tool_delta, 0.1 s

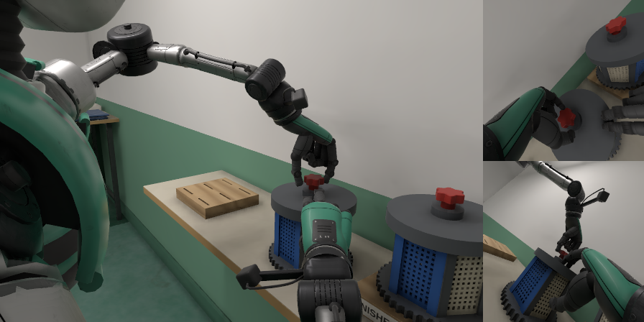R 126 294 568, 15 55 82, 9 -83 54, 70, tips 15 4 125, 24 89 125, 7 89 125, -10 40 66, -21 39 59. L 144 231 671, -2 100 -1, -95 -2 -32, 29, tips 15 -16 124, 15 -77 125, 6 -43 74, -10 -40 66, -22 -39 59. Base. Camera 413, 0 28 96, 100 1 0

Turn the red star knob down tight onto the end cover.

R499491506503500500485t500500500i500486499m500492500r500500500l500500500 L499497498501499439501t500499500i500500500m500500500r500500500l500500500
